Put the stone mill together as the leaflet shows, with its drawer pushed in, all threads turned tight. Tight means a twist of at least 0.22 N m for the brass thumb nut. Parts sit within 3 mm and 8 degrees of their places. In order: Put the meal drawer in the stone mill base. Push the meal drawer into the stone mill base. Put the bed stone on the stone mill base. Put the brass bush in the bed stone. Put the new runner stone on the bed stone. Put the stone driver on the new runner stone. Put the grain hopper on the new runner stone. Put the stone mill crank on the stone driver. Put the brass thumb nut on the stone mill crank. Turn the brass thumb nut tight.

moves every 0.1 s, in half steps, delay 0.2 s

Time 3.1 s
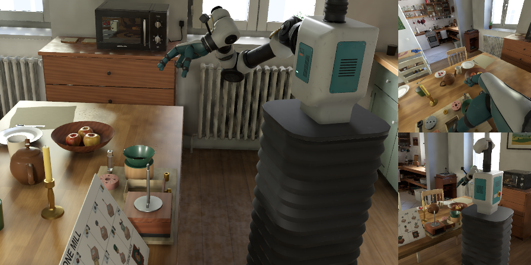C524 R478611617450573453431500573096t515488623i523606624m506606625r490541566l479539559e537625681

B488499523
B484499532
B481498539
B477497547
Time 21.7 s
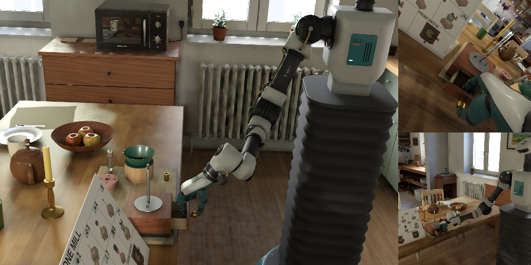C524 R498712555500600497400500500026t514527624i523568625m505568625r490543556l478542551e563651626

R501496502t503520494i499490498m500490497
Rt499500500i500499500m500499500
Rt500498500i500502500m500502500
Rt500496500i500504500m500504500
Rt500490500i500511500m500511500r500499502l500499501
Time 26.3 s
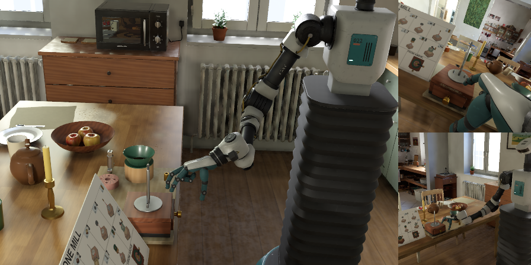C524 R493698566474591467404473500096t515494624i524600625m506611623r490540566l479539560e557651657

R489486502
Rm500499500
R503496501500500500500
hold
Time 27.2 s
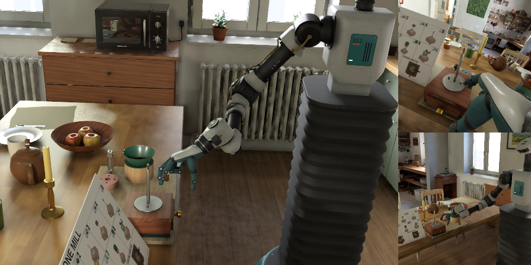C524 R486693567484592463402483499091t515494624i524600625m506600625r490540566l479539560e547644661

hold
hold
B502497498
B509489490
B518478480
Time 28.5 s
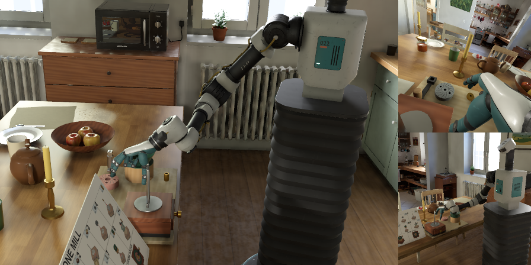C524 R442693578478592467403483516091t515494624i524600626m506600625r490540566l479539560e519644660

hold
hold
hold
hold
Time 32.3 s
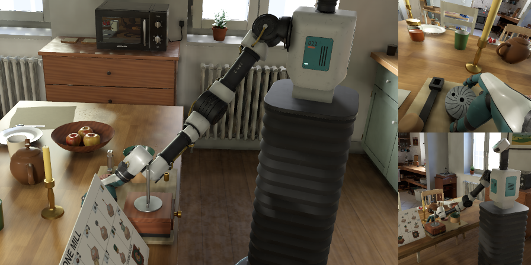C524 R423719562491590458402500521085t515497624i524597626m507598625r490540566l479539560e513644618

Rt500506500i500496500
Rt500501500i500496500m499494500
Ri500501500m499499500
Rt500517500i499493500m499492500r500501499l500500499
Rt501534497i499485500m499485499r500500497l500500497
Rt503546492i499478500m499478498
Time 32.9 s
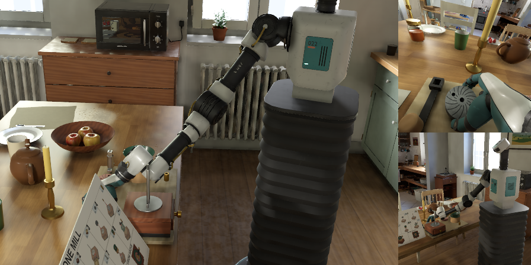C524 R423719562491590458402500521077t515501624i524593625m507593625r490540566l479539560e513644618

Rt503544492m500478497r500500497l501500497
Rt503544491i498476499m500477497r500500497l501501498
R504492502l501501498
R504468502r500500497l500500498
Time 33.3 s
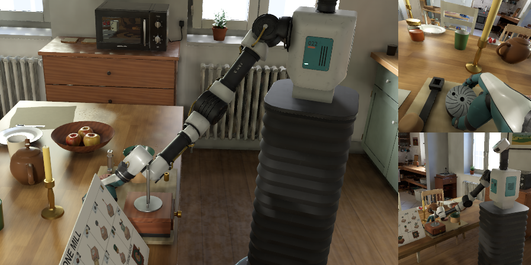C524 R423719562491590458402500521072t515505624i525593626m507592625r490540562l479539556e513644618

R503440501500498500500
R512418500498494501500t504544491r500501497l500500498
R522410501498490501500
R529408501500486500500
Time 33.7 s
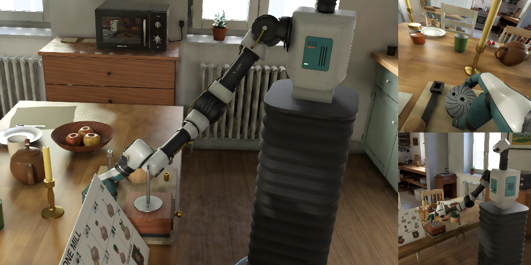C524 R423712562491591458402500520072t514505625i524592625m507592625r490540559l479540554e513646624

R534402498500484500500r499501499l500501498
R540402497500484500500
R545402496500484500500
R547402497500484500500r500501499l500501499
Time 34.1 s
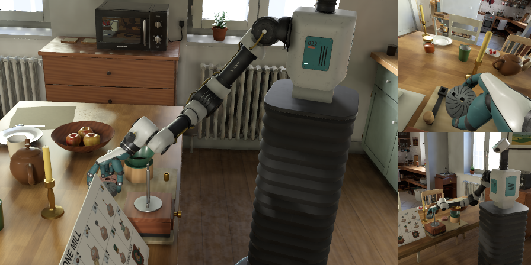C524 R430692562495590458401499511072t515505625i524592625m507592625r490541557l479541552e511646640

R551404495500482500500
R554410493500482500500
R560414491500482500500
R573428486500482500500
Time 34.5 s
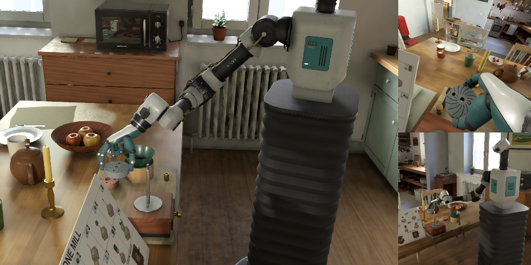C524 R440673561500590457400499499072t515505625i524592625m507592625r490542556l478542551e505640652

R584450480500482500500
R581476479499486498500
R566496481499490498500
R541504487500492500500
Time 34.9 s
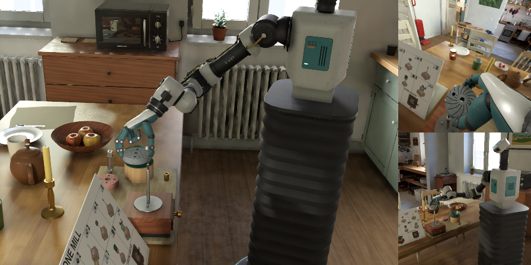C524 R456660558505591458401499486072t515505625i524592625m507592625r490542556l478542550e502636658

R516502492t505544491i497476499r500501500
hold
hold
hold
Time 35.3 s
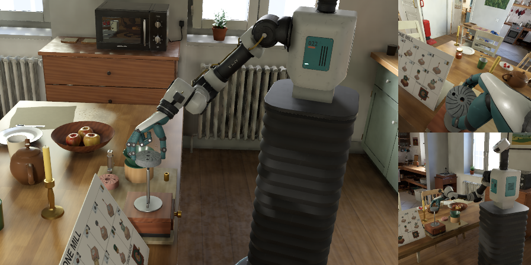C524 R464661556507591458402499482072t515505625i524592625m506592625r490543556l478542550e508642655

R502504499
R502512499500498500500
R502516499
R502518499
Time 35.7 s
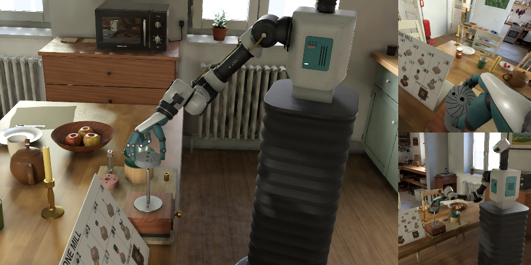C524 R463663556507591458402499481072t516505625i523592625m506592625r490543556l478542550e508642655

R502516499
R502516499
R502516499
R503514501
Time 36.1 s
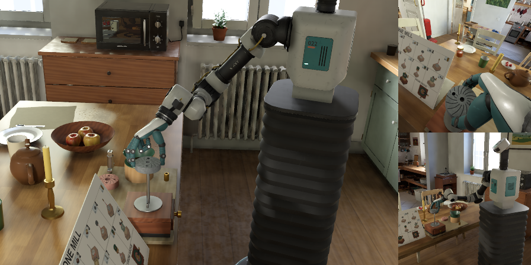C524 R463667555508591458402500481072t516505625i523592625m506592625r490543556l478542550e510644655

R503506501
R502500499
Rt502544491
hold
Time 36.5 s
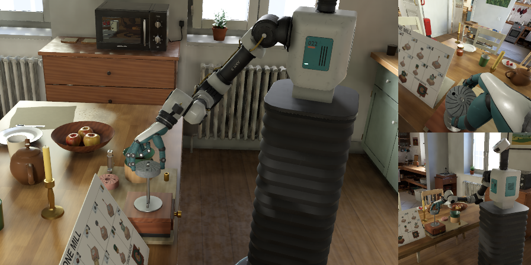C524 R463671556508591458402499481072t516505625i523592625m506592625r490543556l478542550e512645655

R502498499
R502520499
R502542499
R502556499
R502562499
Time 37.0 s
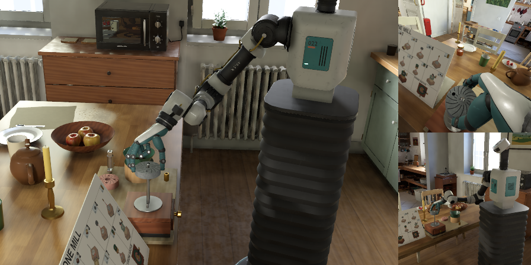C524 R463673555508591458402500481072t516505625i523592625m506592625r490543556l478542550e514647654

R503566501
R502562499
R502550499
R502532499500500500500
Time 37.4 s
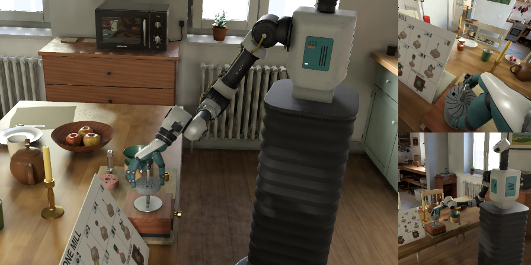C524 R463687555508591458402500481072t515505625i523592625m506592625r490543556l478542550e521651653

R502522499
R503518501
R503516501
R502514499t502544491
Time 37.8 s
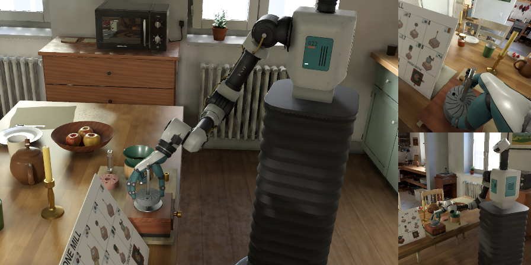C524 R463696555508591459402500480072t515504625i523592625m506592625r490543556l478542550e525654650

R502506499
hold
hold
hold
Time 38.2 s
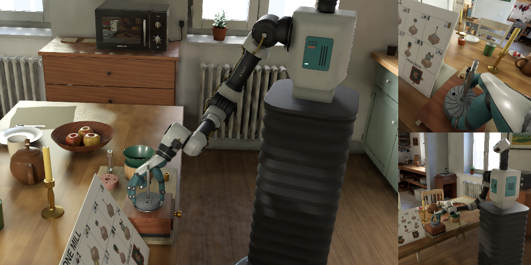C524 R463699555508591458402499480072t515504625i523592625m506592625r490543556l478542550e526654650

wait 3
R502502499t500523498i499488500m500489499
Rt499500500i500499500m500499500
Rt500498500i500502500m500502500
Rt500496500i500504500m500504500
Rt500489499i500510500m500510500r500499502l500499501
Ri500507500m500510500r500500504l501498505
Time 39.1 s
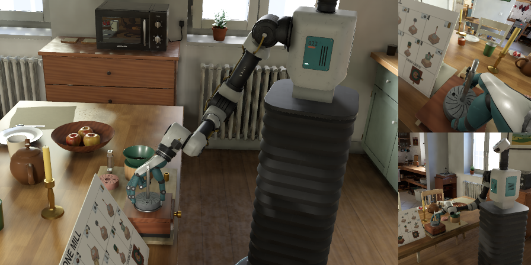C524 R463700555508591458402500481077t515501624i524594625m506593625r490543556l478542550e526654650

Rt500495500i500502500m500504500r500499503l500499504
Ri500498500m500499500r500498506l501498504
Rt500502501l500499504
Rr500500503l501499504
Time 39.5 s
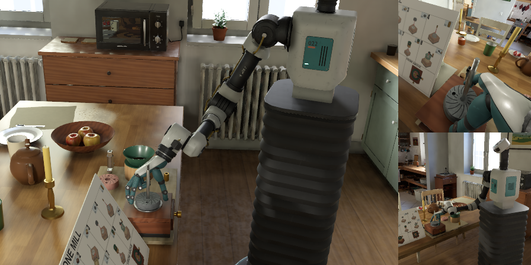C524 R463700555508591458402500481094t515492624i524601626m506602625r490542560l478540554e526654649

R500484504m500499500r500500502
R500460512r500500502
R501448525500506500500l500500501
R506456541502518499500
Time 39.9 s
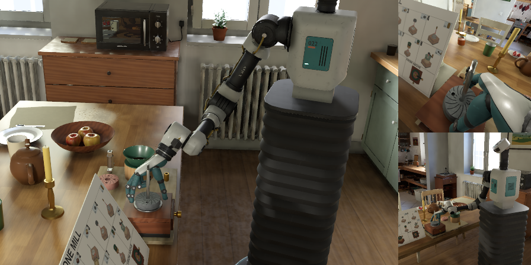C524 R463698556508591458402500481091t515493624i524600625m506600625r490541564l479539559e525654650

R510472548503528501500
R513490548501532502500
R515502547500534500500
R514506546502536499500
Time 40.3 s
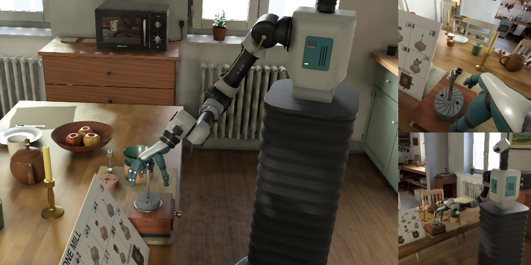C524 R464690565501591459400499496091t515493624i524600625m506600625r490541565l479539559e523651658

R514508546502536499500
R514512546502536499500
R514512543502536499500
R514512543502536499500
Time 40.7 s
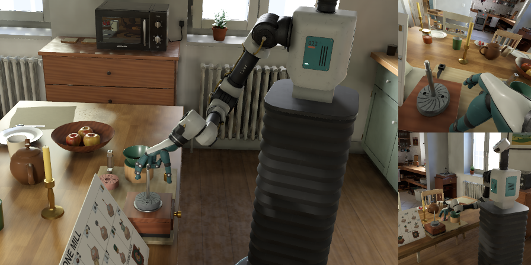C524 R466692576491591460403500523091t515493624i524600625m506600625r490541565l479539559e528653663

R514510543503536501500
R514512543503536501500
R516514542502534499500
R516512542502534499500
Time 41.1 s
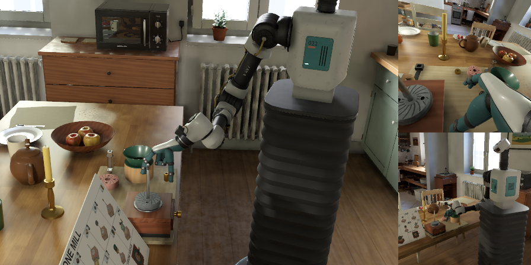C524 R469695586480592465413500549091t515493625i524600625m506600625r490541565l479539559e534655663

R517512543502536499500
R517514543502536499500
R518516545502536499500
R519518547502536499500
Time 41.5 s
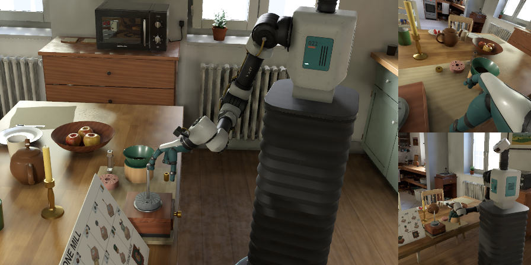C524 R472698596472592472429500570091t515493625i524600625m506600625r490541565l479539559e539656663

R518518550502536499500
R516518553500536500500
R510518559499536498500
R504516565501536497500
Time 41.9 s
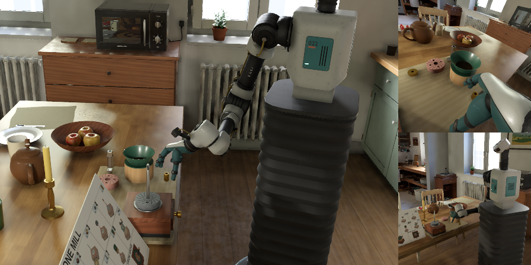C524 R476703607466592481451500587091t515493624i524600625m506600625r490541565l479539559e542657664

R499514564502532499500
R494510553502524499500
R496504535502516499500
hold
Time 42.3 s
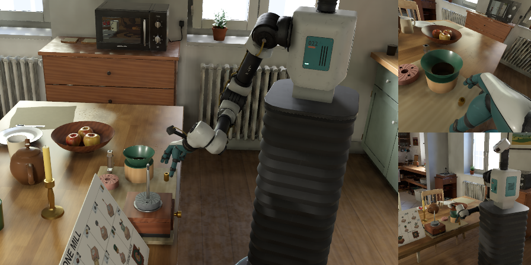C524 R476707622463592490474501597091t515493625i524600625m506600625r490541565l479539559e539654670

R502498499500502500500
hold
hold
hold
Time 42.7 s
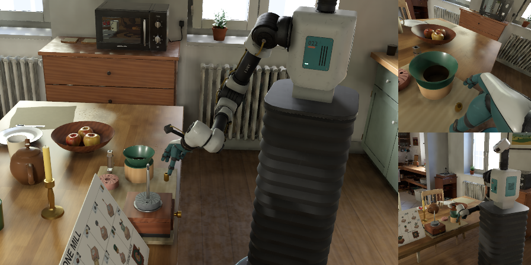C524 R475707625463592491479501598091t515493625i524600625m506600625r490541565l479539559e536652673

R501518497502498499500t500505500i500494500m500493500
R500538496t500511500i500488500m500487500
R500544496t500511500i500489500m500487501
R502538496t500510500i500489500m500488501
R503522498t500510500i500488500m500488500
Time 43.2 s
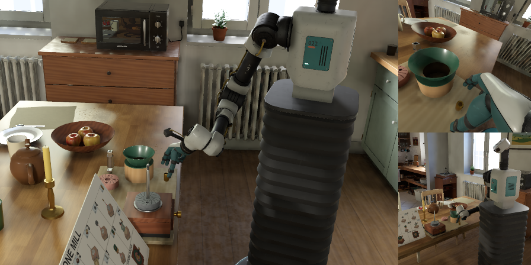C524 R475712625463593492479500598079t515499625i524593626m506593625r490541565l479539559e538653671

R502506499t500510500i500489500m500488500
Rt500509500i500489500m500494500
Rt500509500i500495500m500495500
Rt500500499i500499500m500499500
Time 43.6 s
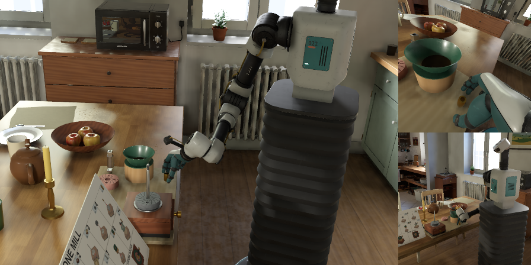C524 R475717625463593492478500598051t515512625i524579626m506577626r490541565l479539559e540655669

Rt501509498i499494499m500492498r500500499l500500499
Rt500504500i500498500m500498500r500500501l501500500
Rt501514498i500493499m500494498r500500499l500500499
Rt499502501i501496501m500496501r500500501l500500501
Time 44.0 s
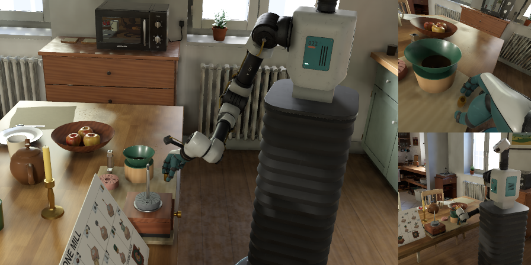C524 R475717625463593492478500598039t515519624i523573625m506572625r490541565l479539559e540655669

Rt499502500i500496500
Rt499500501i500496500m500497501
Rt500503501i500494500m500495500
Rt500504500i500495500m500495500
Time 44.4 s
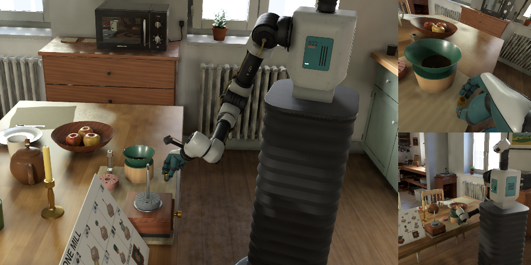C524 R475717625463593492478500598025t515526624i524566626m506566625r490541566l478539560e540655669

Rt500505500i500495500m500495500
Rt500506500i500494500m500495500
Rt500500499i500498500m500494500
Rt501505499i499497499m500498499l500500499
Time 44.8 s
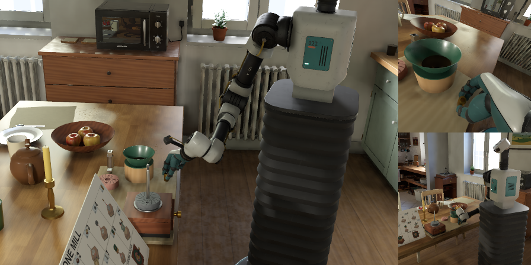C524 R475717625463593492478500598016t515530624i524561626m506561626r490541566l478539560e540655669

Rt501510497i499496498m500497498r500500497l501500497
Rt501510498i499497499m500499498
Ri499496499m500497499r500500497l501501497
R502492496i499495499r500500497l501500497
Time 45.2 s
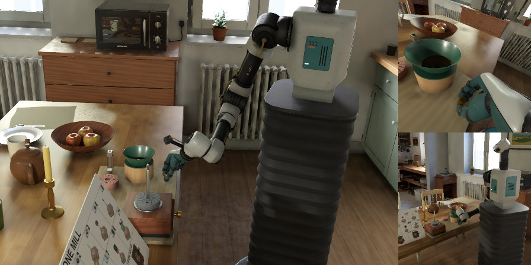C524 R475717625463593492478500598013t515530625i524559626m506559626r490541565l479539559e540655669

R502468492500498500500l500500498
R500442484500494500500m500496498r500500497l500500498
R497430460501484497500
R496428435502474496500
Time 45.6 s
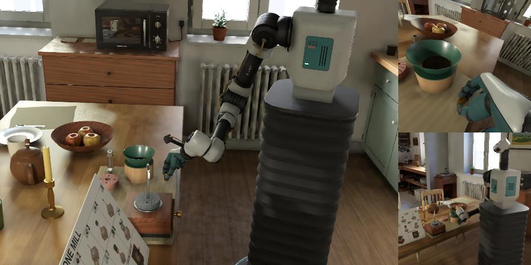C524 R475715624463593491478500598013t515531624i524560626m506559626r490540561l479539555e539654669

R489430420503468498500t500508498i499495498m500497499r499501498l500501499
R483434414502466499500
R481438415501466497500
R481436415501466497500t501510497i499494498m500496498r500501498l500501499
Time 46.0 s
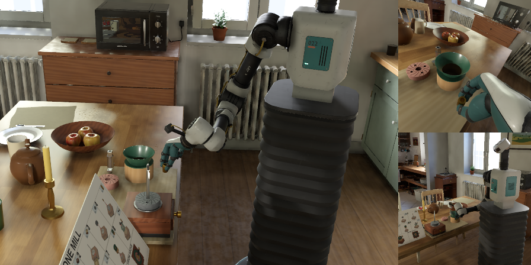C524 R474700612467594486461500592012t515531625i524559626m506558625r490541559l479540554e536655665

R480434416501466497500t501508498i499495499
R480434416502468499500m500497499r500501499
R482432417503470498500
R486432419503474498500
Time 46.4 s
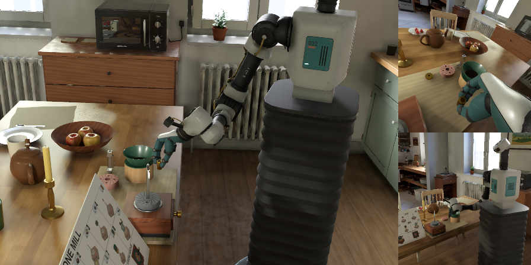C524 R469686593474594479439501579012t515531624i524559626m507558625r490542557l478541552e532656654

R487428421502478499500
R488428423502482499500
R492428418502484499500
R497436418502488499500
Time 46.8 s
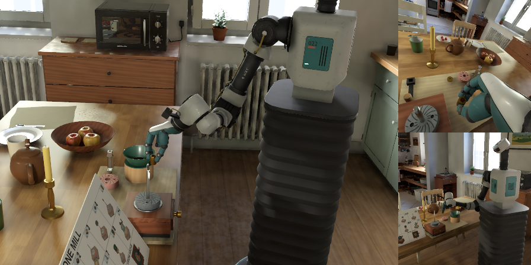C524 R465672576480595477424500565013t515531624i524559626m507559626r490542557l478541552e528656637

R498462427
R500488439500498500500
R504498467
hold
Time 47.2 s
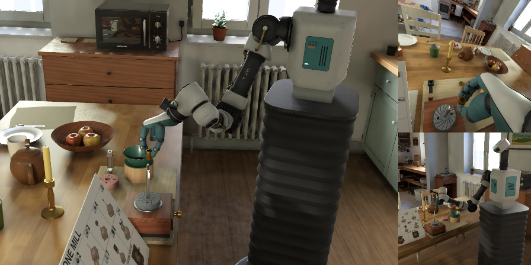C524 R464660558483596477419500559013t515531624i524559626m507559626r490542557l478541552e528652616

R501496502
hold
hold
R503496505494500506500
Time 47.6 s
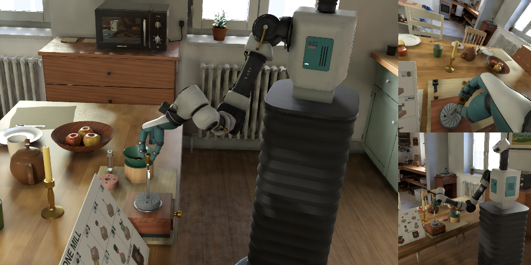C524 R464660554483596477419500558013t515531624i524559626m507559626r490542557l478541552e529651611

R503498510487500510500
R503506510489500509500
R503512505
R503516501
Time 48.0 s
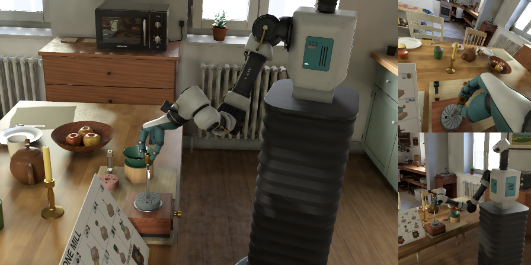C524 R463660555480594473419500558013t515531624i524559626m507559626r490542557l478541552e530652614

R503518501
R503518501
R503516501498500501500
R504510502
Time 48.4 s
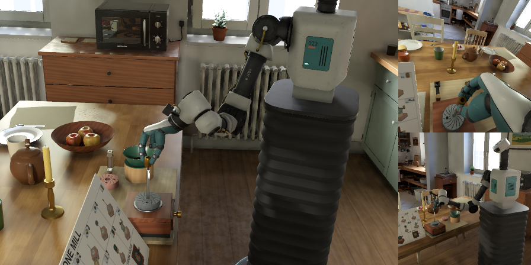C524 R463664555478593471419499558013t515531624i524559626m507559626r490542557l478541552e532654617

R502502503
R501498502
R500498500
R501498497
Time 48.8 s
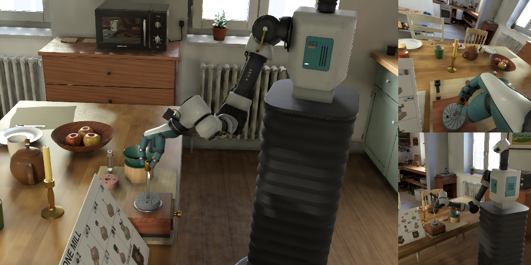C524 R463667555478593470419500558013t515531624i524559626m507559626r490542557l478541552e532655619

R502496496
R505496497
R507496500
hold
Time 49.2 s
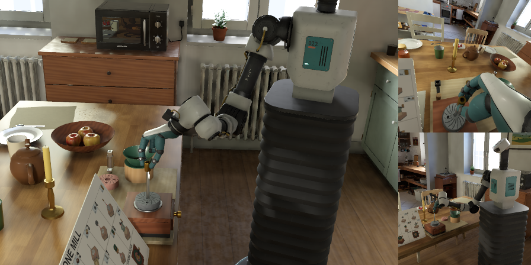C524 R463667555478593470419500558013t515531624i524559626m507559626r490542557l478541552e532655618

R505498504
R502498503
R499500503
R500506500
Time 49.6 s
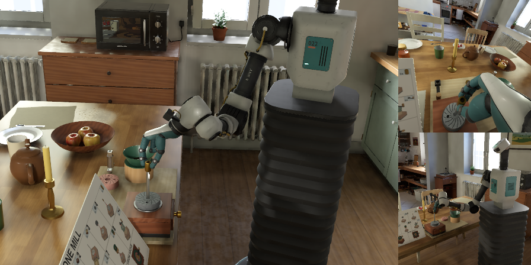C524 R464667555478593470419499558013t515531624i524559626m507559626r490542557l478541552e533655618

R502510499
hold
hold
R503496501
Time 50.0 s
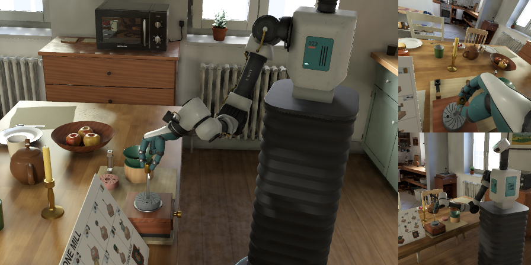C524 R463669555478593470419500558013t515531624i524559626m507559626r490542557l478541552e533655619

hold
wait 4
R504496502
hold
R503496501
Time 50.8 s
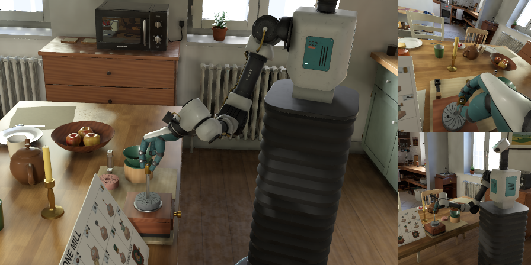C524 R463670555478593470419500558013t515531624i524559626m507559626r490542557l478541552e533655619

hold
R502510499
R503536501
R503558501501500502500
R503566501
